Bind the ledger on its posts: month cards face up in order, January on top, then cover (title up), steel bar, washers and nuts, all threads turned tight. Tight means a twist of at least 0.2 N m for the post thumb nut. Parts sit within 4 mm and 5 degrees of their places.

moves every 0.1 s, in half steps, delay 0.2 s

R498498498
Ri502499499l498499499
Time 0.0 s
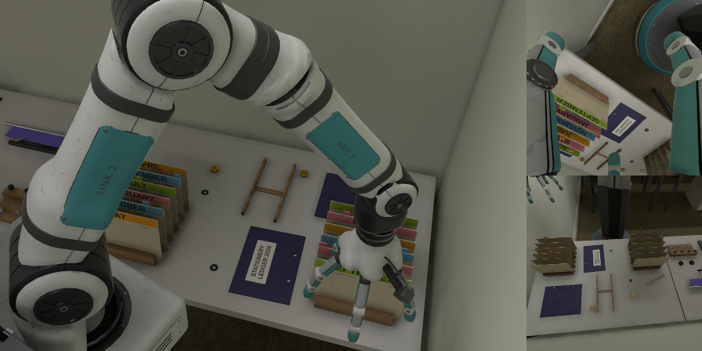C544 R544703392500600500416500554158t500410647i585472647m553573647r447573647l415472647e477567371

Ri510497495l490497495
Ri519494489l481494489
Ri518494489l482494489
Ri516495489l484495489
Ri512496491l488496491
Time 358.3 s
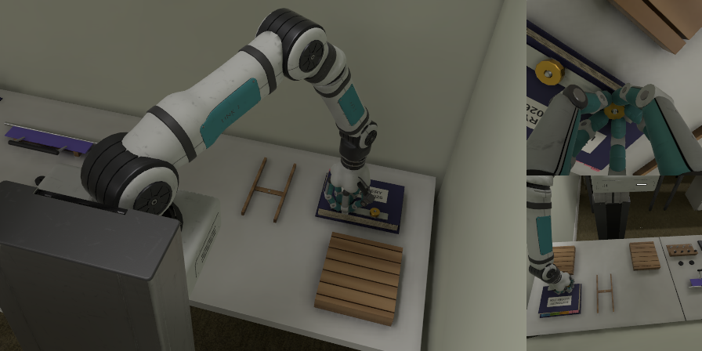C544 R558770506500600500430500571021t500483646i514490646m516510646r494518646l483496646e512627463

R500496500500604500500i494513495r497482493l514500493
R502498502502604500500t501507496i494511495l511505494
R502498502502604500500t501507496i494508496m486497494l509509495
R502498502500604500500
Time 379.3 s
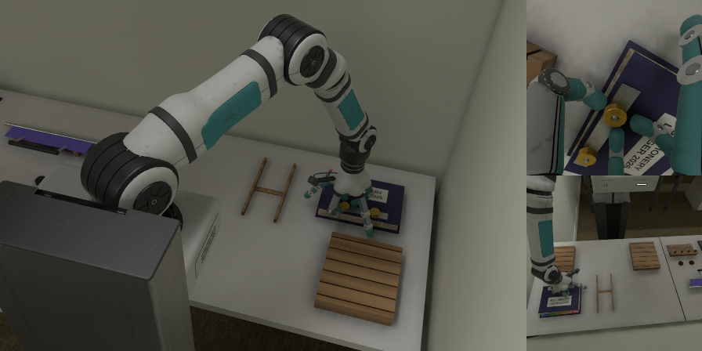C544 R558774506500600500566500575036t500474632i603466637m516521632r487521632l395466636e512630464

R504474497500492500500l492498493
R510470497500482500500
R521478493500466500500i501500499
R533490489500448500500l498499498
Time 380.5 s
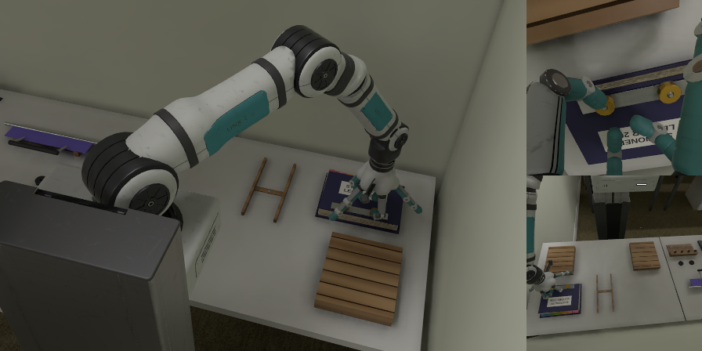C544 R576768501499600500475500597036t500474633i613463629m516521632r485521633l387463629e519633458

R500508498
Ri502499498
hold
hold
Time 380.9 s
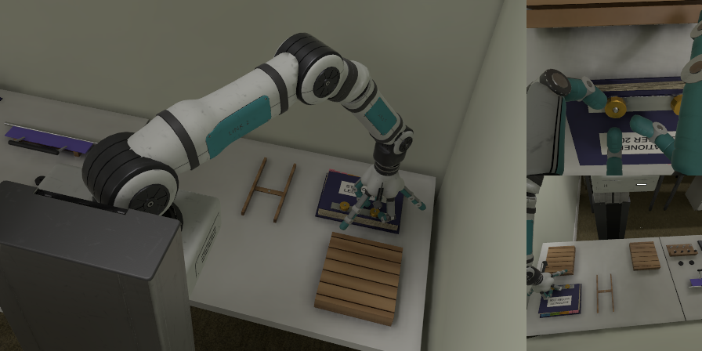C544 R577770501500600500468500595036t500474633i611464631m516521632r485521633l387463629e519635458

Ri501500499
hold
R496498501
hold
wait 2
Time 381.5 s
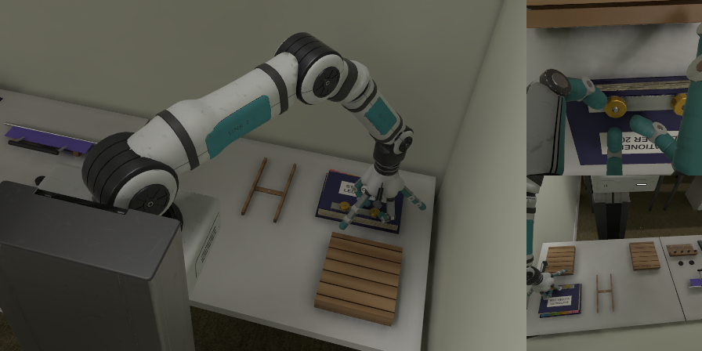C544 R577770501500600500468500595036t500474633i613463629m516521632r485521633l387463629e519635458

R498504498
R498510498
R498512500
R498512500
R498510498
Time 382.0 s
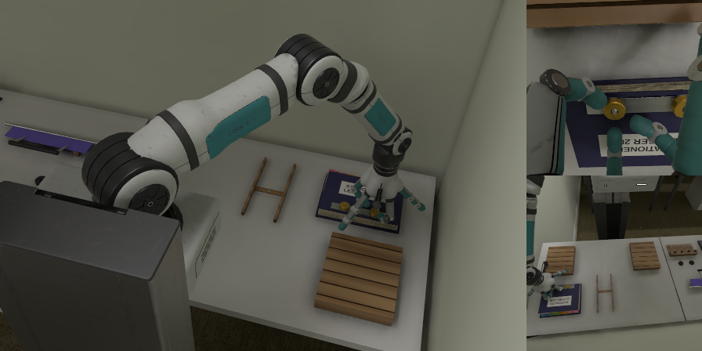C544 R577772501500600500469500595036t500474633i613463629m516521632r485521633l387463629e519637458

R498504498
R500500498
Rt500502500m499499501r501498500
R498498498t500505500m497497501r503496500
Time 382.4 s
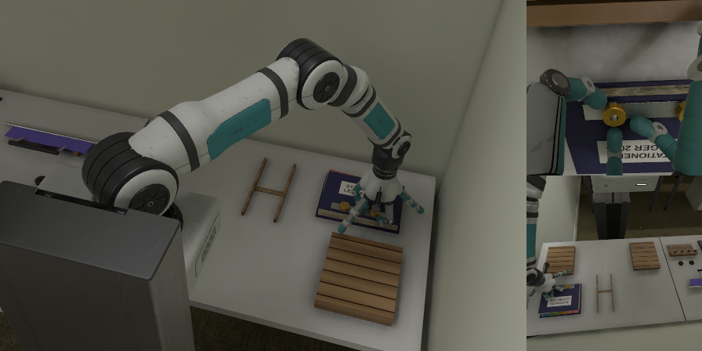C544 R577774501500600500469500595036t500474633i613463629m516521632r485521633l387463629e520638458

Rt500505500m497496500r503496500
Rt500505500m497496500r503496500
Rt500504500m497495500r503496500
Rt500505500m497496500r503496500
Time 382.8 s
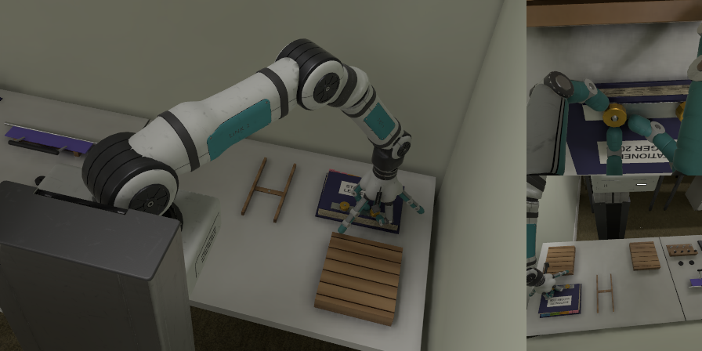C544 R577774501500600500469500595028t500478633i613463629m513518633r487518633l387463629e520638458

Rt500499500m497496500r503496500
Rt500501499m499499499r500499499
Rt500509493i497501503m495493494r504493494l502501501
Rt500517487i494502505m491488488r508488489l504501504
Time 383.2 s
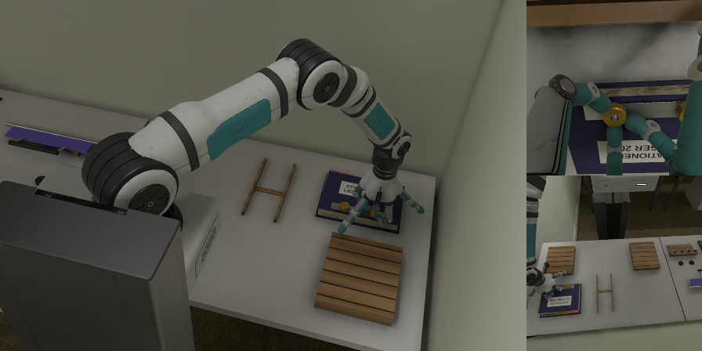C544 R577774501500600500469500595022t500479633i613463629m511515634r490515634l387463629e520638458

Rt500521482i494502505m488484484r511485485l506502505
Rt500520483i494502505l506502505
Ri494502505r511484485l506502505
R498498498500508500500i494502505l506502505
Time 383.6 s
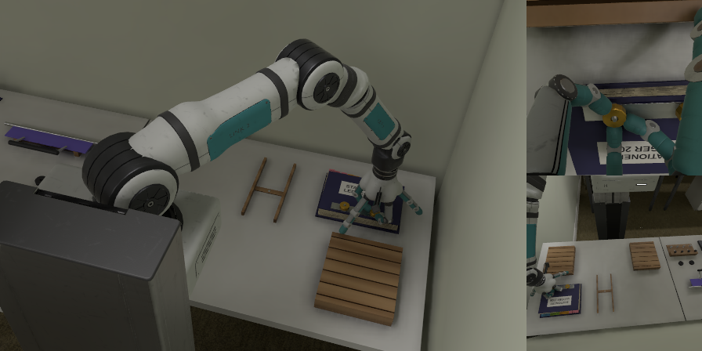C544 R577774501500600500468500595020t500482632i607465634m511515632r490514632l393465634e520638458

R498498500502518500500i494502504l506502504
R498498498502522500500i494502504l506502504
R498498498500522500500i494502504l506502504
R496498499500522500500i494502504l507502504
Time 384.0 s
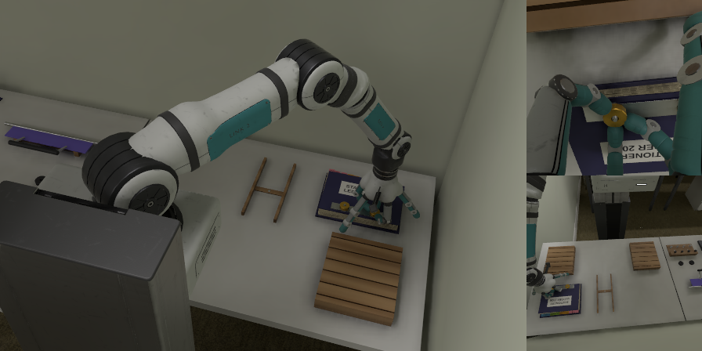C544 R577774501500600500478500598020t500482632i600468640m512514633r492515632l400468639e520638458

R496498499500522500500
R496498499500522500500
R494498499500522500500m484485483r506482486l503501502
R494498499502522500500l503501502
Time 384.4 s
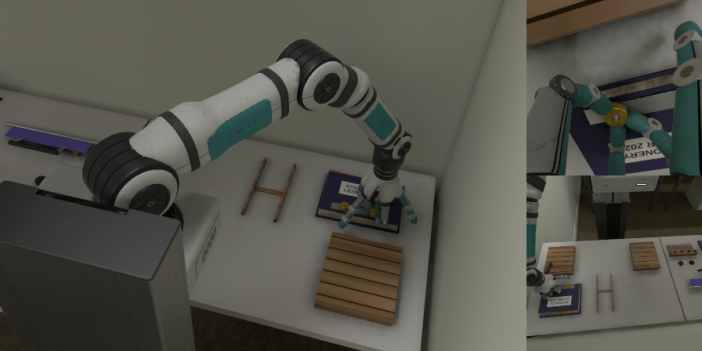C544 R577774501500600500494500600020t500482633i594469643m514513633r494516632l406469643e520639458

R496496499502524500500
R498496498500524500500m482487484r505482487l501500500
R498496500500522500500
R498496500500522500500
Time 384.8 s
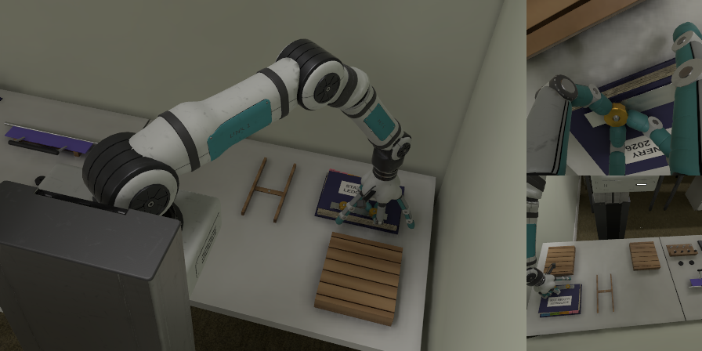C544 R577774501500600500510500600020t500482632i594470643m516512632r494515631l409470645e520638458

R498496500500522500500m480488484r504482487l501501500
R498496500500514500500
hold
R498496500500504500500
